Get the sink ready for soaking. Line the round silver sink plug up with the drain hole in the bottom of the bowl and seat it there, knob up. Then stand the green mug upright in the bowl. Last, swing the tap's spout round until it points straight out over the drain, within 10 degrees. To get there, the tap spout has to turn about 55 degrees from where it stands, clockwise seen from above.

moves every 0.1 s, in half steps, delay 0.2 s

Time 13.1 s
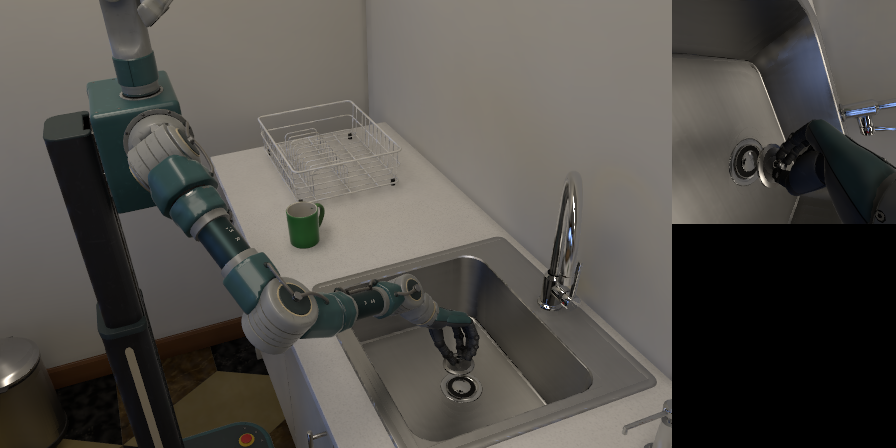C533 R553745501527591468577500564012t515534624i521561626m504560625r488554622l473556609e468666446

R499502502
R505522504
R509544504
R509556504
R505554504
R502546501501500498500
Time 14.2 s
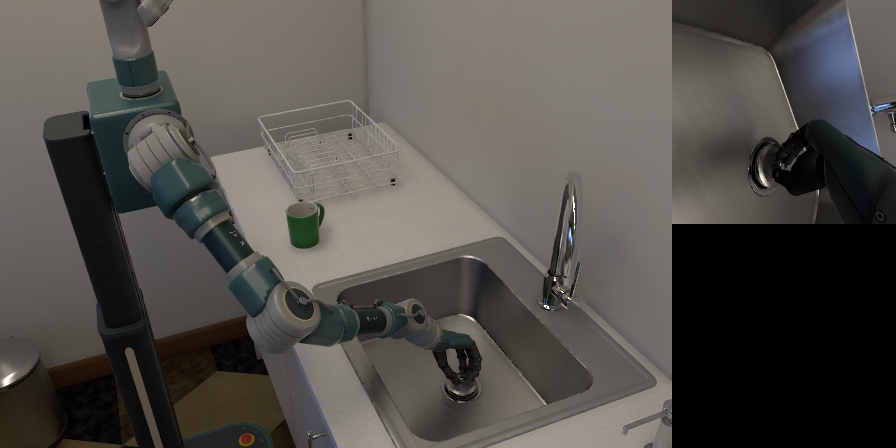C533 R555762502527591468577500564012t515534624i521561626m504560625r488554622l473556609e468675456

R496500502
hold
Rt502515495i500489496m500496498
Rt500504499i500497499m500499499
Rt500499500i500501500m500501500r500501500l500501500
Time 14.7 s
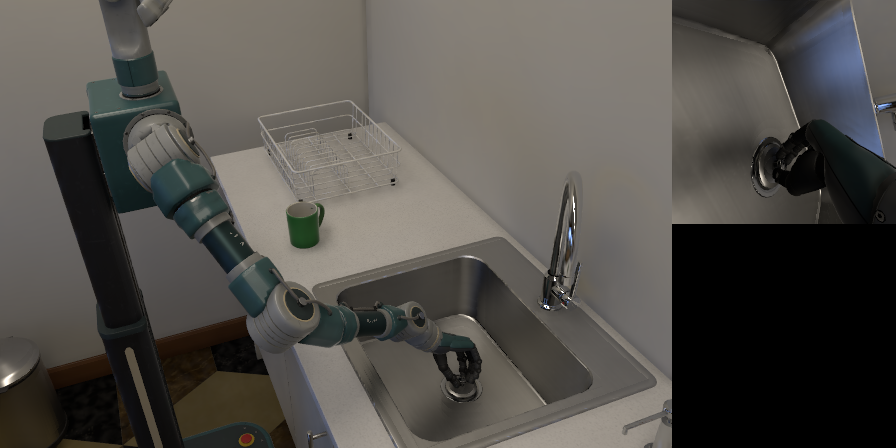C533 R555763502527591468577499564013t515533624i521561626m504561626r488554622l473556609e468676456

Rt500499500i499501500m500502500r500502500l500502500
Rt500498500i499502500m500502500r500503500l500503500
Rt500498500i500503500m500502500r500503500l500503500
Rt500496500i500505500m500503500r500504500l500504500
Rt500497500
Ri500505501
R499498502
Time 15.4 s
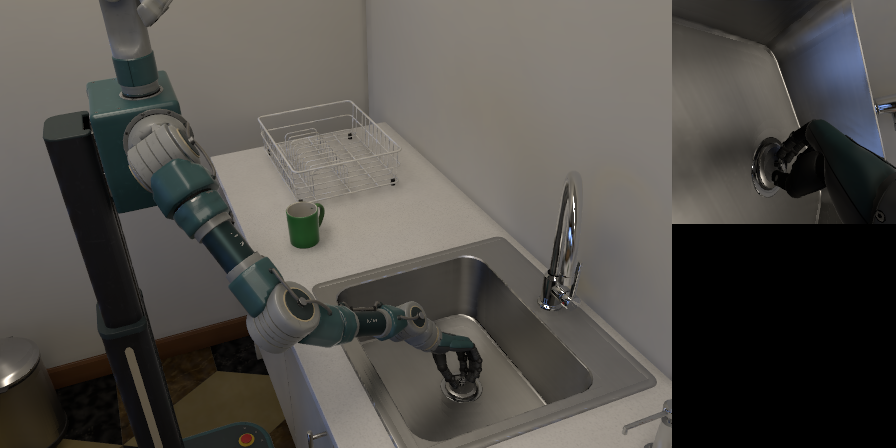C533 R555763502527591468577500564021t514529625i520564626m504565626r488558622l473560609e468676456

Rt500498500i500507500m500502500r500505500l500506500
Rt501496500i501509500m500504500r500510500l500509500
Ri501508499m500503499l500509500
hold
Rr500502500
